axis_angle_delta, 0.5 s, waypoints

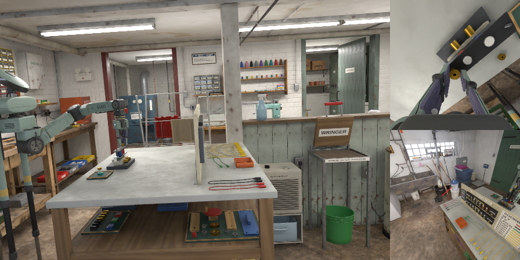R 761 89 1000, -1 0 -100, -75 -66 1, 23. Base. Camera 1144 -1888 1316, 5 99 -13, 100 -6 -6

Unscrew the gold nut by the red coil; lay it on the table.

position: 0.1 0.1 0.0; rotation: 0.00 -0.02 -1.00 21.5; gripper: 3.8
base: 0.0 0.0 0.0
